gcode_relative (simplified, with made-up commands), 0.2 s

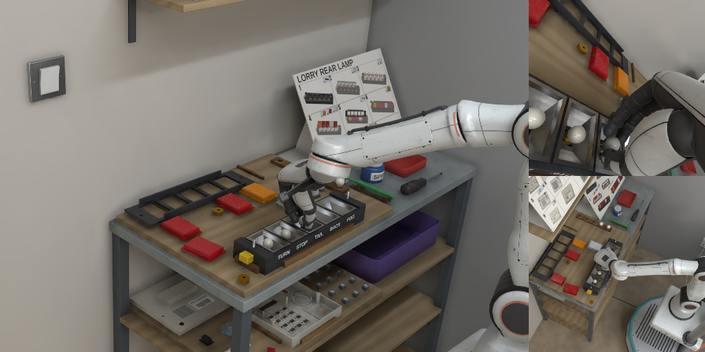R 595 60 76, 2 -32 -95, 97 -23 10, 16, tips 21 47 176, 34 84 178, 9 86 178, -14 58 86, -31 57 78. Camera -462 1258 969, 63 -63 -45, -68 -73 7

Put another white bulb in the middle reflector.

G91 G1 X0.2 Y0.2 Z-1.6 A0.0 B0.0 C0.0 S1.1
